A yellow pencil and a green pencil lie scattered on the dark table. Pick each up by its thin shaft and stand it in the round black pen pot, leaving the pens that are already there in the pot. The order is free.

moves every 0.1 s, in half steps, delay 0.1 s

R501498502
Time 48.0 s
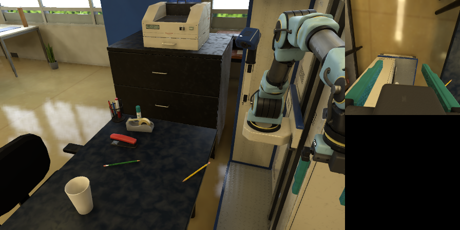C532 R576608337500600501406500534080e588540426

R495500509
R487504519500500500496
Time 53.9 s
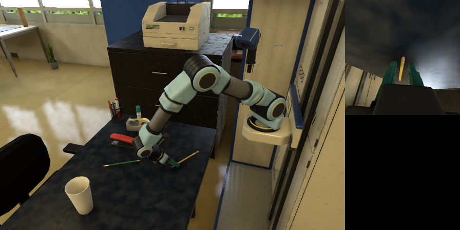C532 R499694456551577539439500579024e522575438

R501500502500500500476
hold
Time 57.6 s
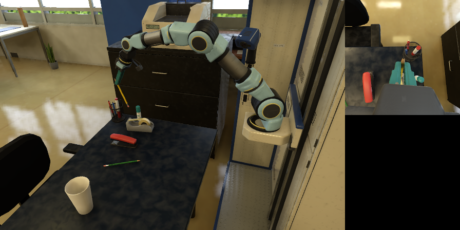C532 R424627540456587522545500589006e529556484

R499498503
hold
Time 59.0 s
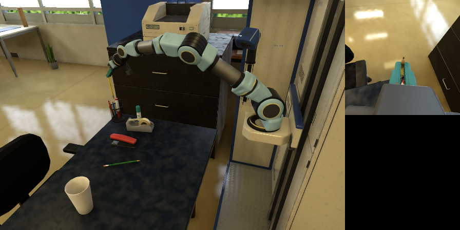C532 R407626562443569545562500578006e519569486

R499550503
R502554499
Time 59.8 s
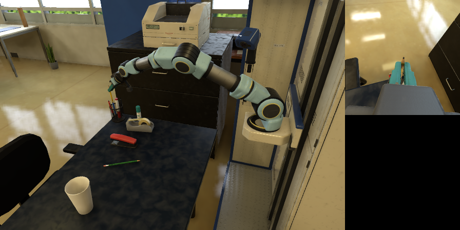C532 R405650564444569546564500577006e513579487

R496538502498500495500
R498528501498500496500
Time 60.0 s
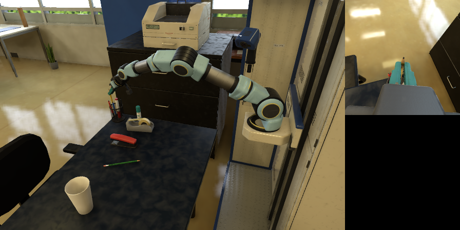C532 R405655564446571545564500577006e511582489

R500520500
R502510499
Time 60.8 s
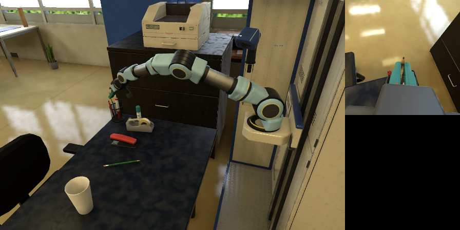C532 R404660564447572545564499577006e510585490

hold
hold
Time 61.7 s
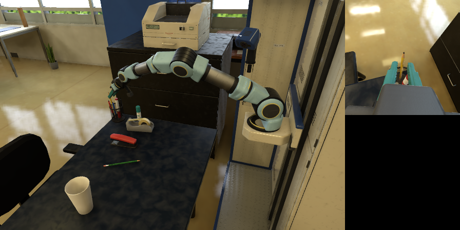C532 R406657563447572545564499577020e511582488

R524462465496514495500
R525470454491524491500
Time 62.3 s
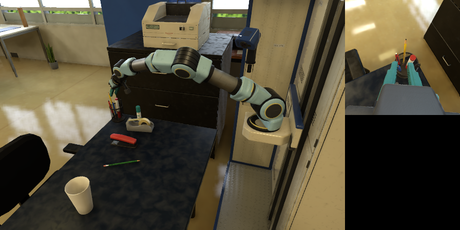C532 R413649550462579549579500562020e512578473

R521502445485534491500
R521502445486534493505
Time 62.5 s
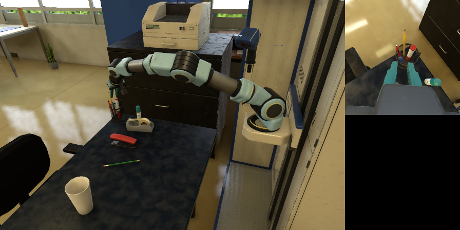C532 R416649544472583548586500551020e511581470

R520504443484534494500
R521506445484534494508
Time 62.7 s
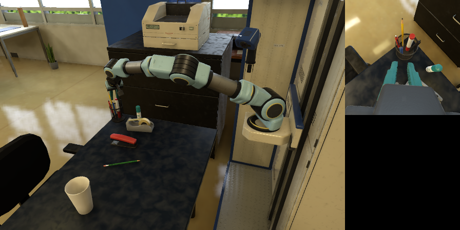C532 R417649540478585547590499543020e510583467

R519508445484534494500
R519508443483534497504
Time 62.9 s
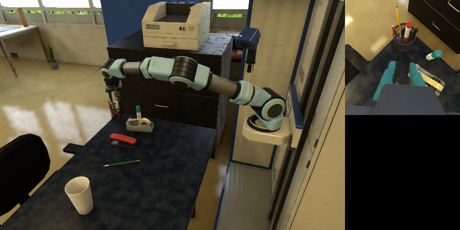C532 R420650532488589544596500528028e509585466

R519510443481534497500
R516510442482534499504
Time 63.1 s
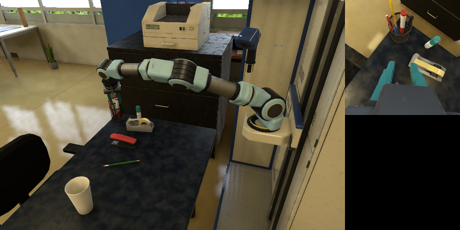C532 R422651526495592540599499515032e508587466

R517510444483534501500
R515512441483534501504
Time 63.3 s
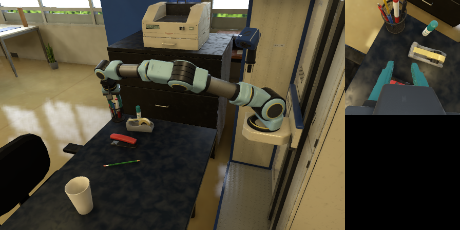C532 R423652520500594534600499502036e507588466

R514514443483534501500e499508492
R514514443482534504505e498504486
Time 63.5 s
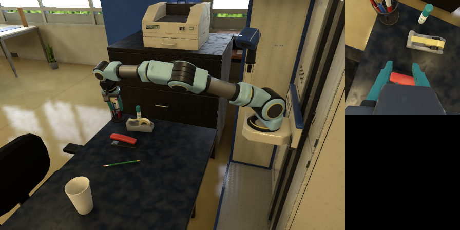C532 R425653513503596528599500489040e507588465

R515514445483534506500
R512514444483534506500
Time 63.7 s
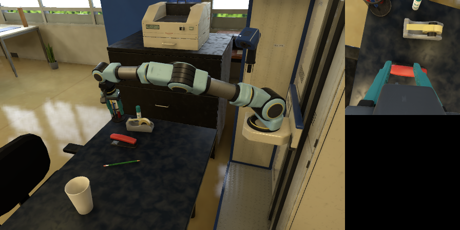C532 R426655507505598521597500477045e507589463

R511516442483532506500
R512516444484532507500
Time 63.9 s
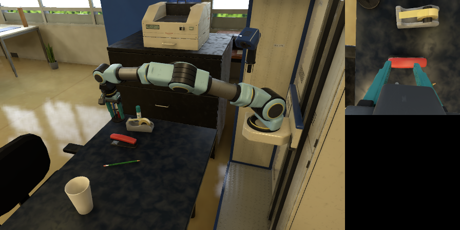C532 R428657501506599514593500464045e508588461

R510516445486534508500
R509518448486534508500
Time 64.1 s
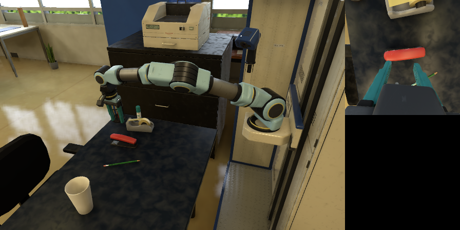C532 R429659495505600508588500453045e510586458

R509520448485534511500
R508520448486534513500
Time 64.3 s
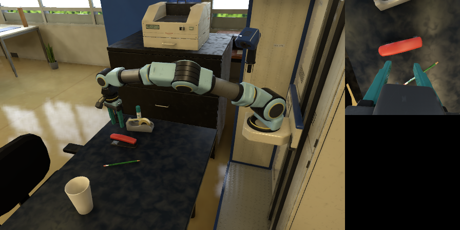C532 R430661489502600502582500442045e511584455

R509520446488534512500
R508522448488532512500
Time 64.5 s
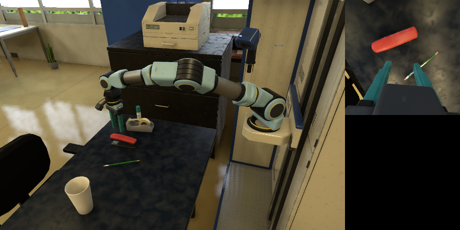C532 R431664483498600497573500432045e513581452

R507524451489534514500
R506526454490534513500
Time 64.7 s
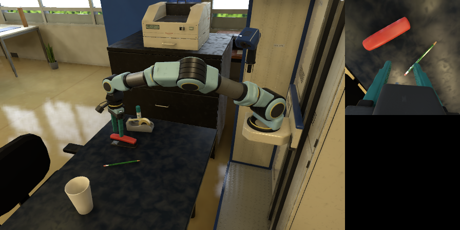C532 R431666478493600494564500424045e516579448

R506528454491534515500
R505530456491534515500
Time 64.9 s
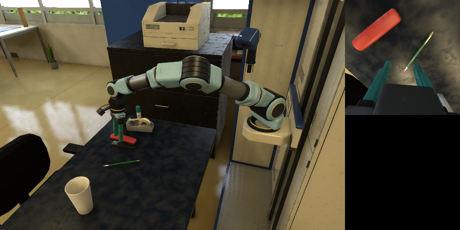C532 R432668474488599492556500417045e518577444

R504532461494532516500
R503536463494532516500e520500456
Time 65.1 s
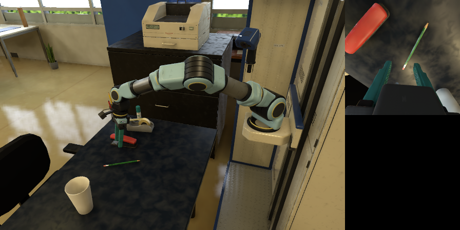C532 R432673468480598490543499410045e520576440

R503538468496530515500
R503538477497526512500
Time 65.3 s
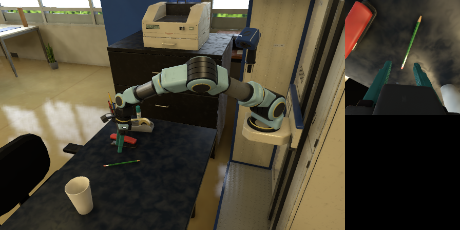C532 R433677464474596491531500405045e522576435

R502534486497516508500
R501528493500508504500
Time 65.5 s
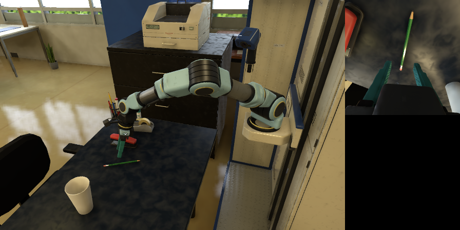C532 R433681461468595493522500402045e524577432

R500516500
hold
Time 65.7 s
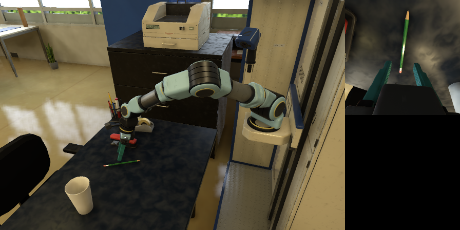C532 R433685460466594494518500402045e523578431

R501498502
R502498499
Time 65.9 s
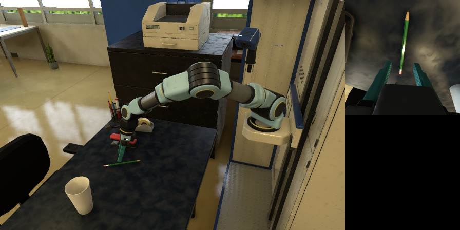C532 R433685460466594494518500402045e523578431

hold
R510500502
R519502503
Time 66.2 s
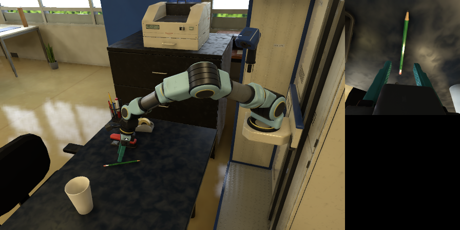C532 R433685460466594494518500402045e523578431

R528506505
R538510507500502500497
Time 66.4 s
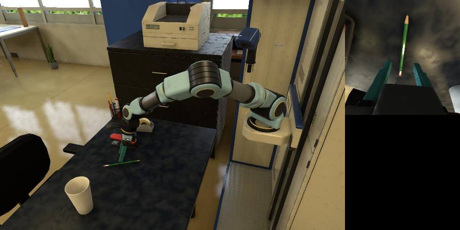C532 R435686460466594494518500402045e524577431

R548516509
R550524508500502500485
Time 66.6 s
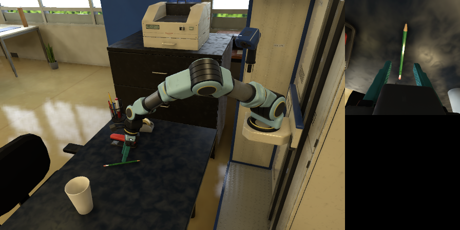C532 R439687461466594494518500402042e525575431

R541528508
R529530507500500500491
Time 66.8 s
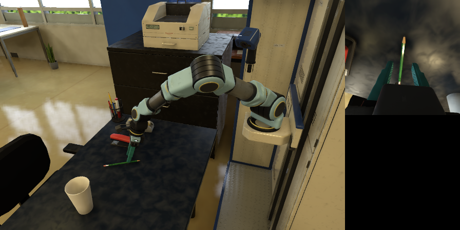C532 R444690462466594494517500401033e526573432

R518526505
R510520502
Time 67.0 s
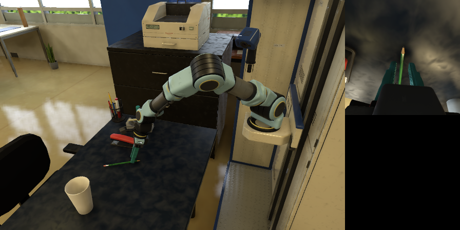C532 R447693462466594494517500401024e526572433

hold
hold
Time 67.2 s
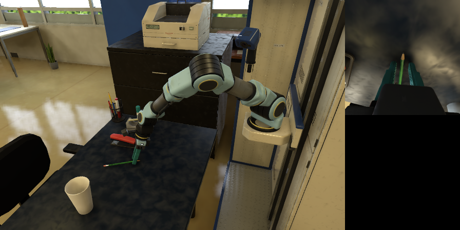C532 R448695463466594494517500401024e525573434

R500500500500500500476
hold
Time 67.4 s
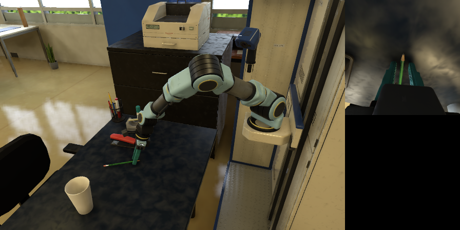C532 R448696463466594494517500401024e525573434

hold
hold
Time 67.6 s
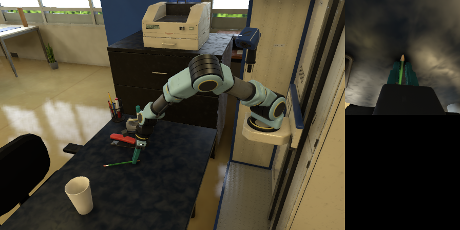C532 R448696463466594494517500401007e525573433

hold
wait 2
R501484502e506498493
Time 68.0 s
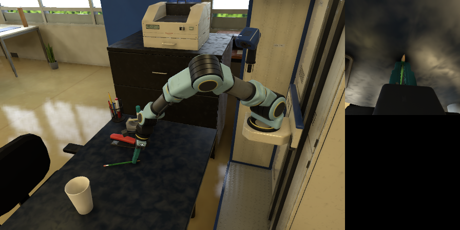C532 R448696463466594494517500401006e525573434

R499468503499498498500
R497450508501492493500
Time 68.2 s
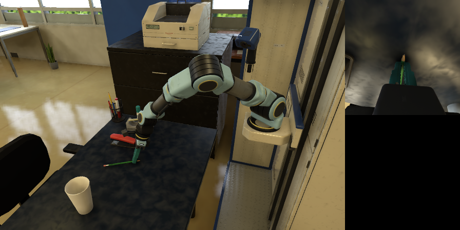C532 R448695463466594494517500401006e526573433

R497438517502484490500
R496430526504476485500
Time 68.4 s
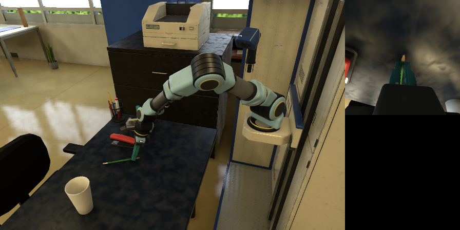C532 R448690463468595494519500402006e527571433

R494430536506472480500
R492434541509472476500
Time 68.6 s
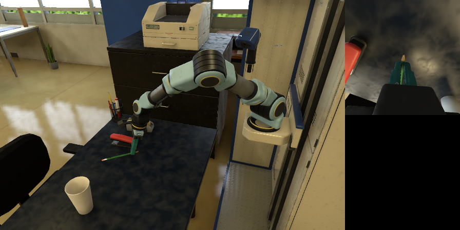C532 R447683466473596492528500404006e528569434

R490438546511472475500
R489442549512472477500
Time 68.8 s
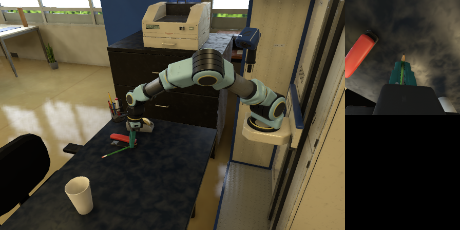C532 R446675470483598493538500408006e526569437

R490444551513472479500
R489446553513472479500
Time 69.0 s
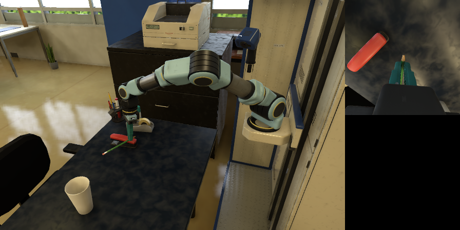C532 R445669476492600496548501412006e524571440

R487448554514472478500
R486452557517472479500
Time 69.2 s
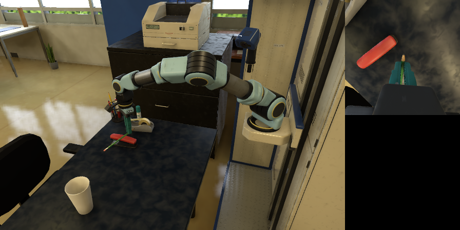C532 R444663481500600501557501418006e521573443

R486454557518472481500
R486456557520474480500
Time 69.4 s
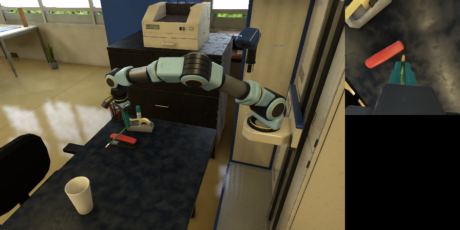C532 R442658487507599507565501424006e518576447

R484456558520474482500
R484456558521474484500
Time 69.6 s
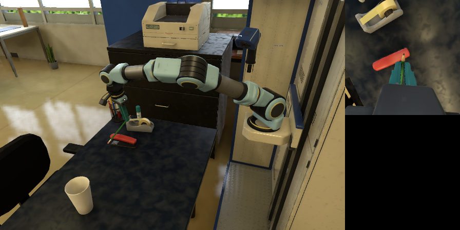C532 R440653494513598515573501431006e514579450

R483458560523474483500
R482460558524476485500
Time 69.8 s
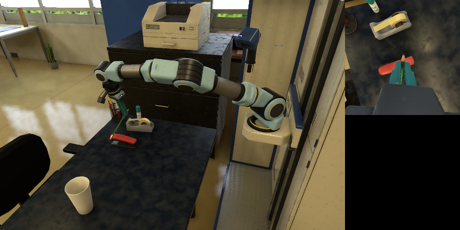C532 R438649500517595524579501439006e512583454

R482462558524476485500
R482462558525476487500
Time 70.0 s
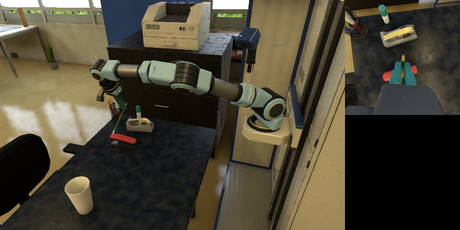C532 R437645505520593532584501445006e509586458

R481462561527476488500
R480462559528476490500
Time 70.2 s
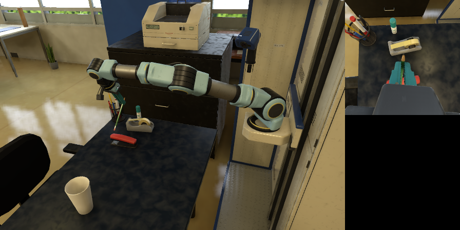C532 R434640513521587544589501455006e507590461

R480466557528476490500
R480468553525478491500
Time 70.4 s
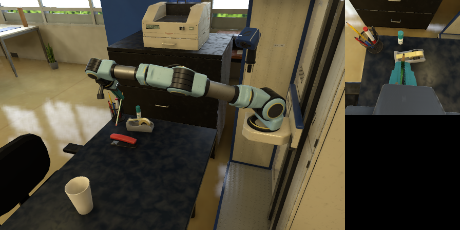C532 R432636519520581555593501463006e506593463

R483474545522482495500
R489480534516486497500
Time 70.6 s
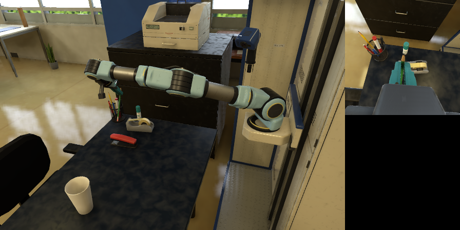C532 R430633525518575564596501471006e505595464

R493486518512490497500
R498490510
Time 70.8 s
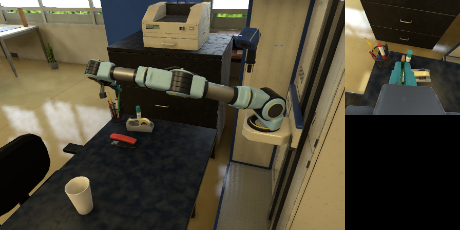C532 R428631529516571569597501476006e505595463

R499496503
R501498502501500502500
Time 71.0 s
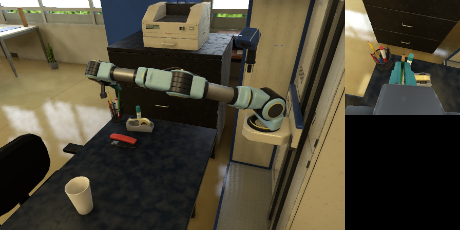C532 R428630530515569571598501478006e505595463

hold
hold
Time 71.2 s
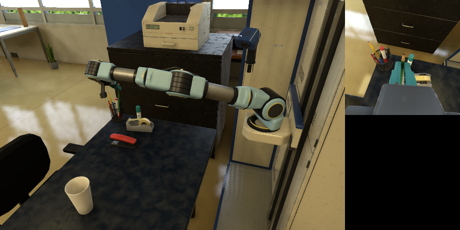C532 R428630531515568571598501478006e505595463

R500496509
R496494520502498499500
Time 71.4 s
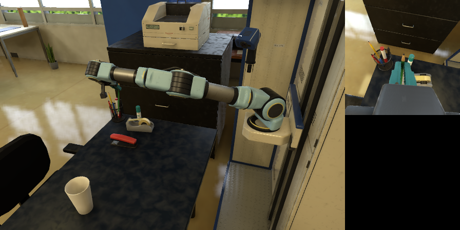C532 R428630530514568572598502479006e505595462

R490490531508494499500
R483484536514490498500
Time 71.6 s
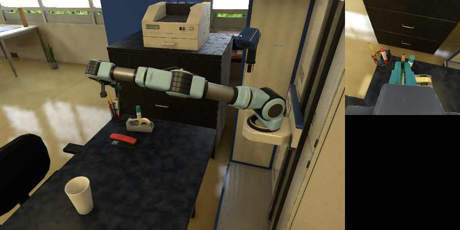C532 R427630532514568572598502479006e505596464

R480480544521486497500
R476478550525482497500
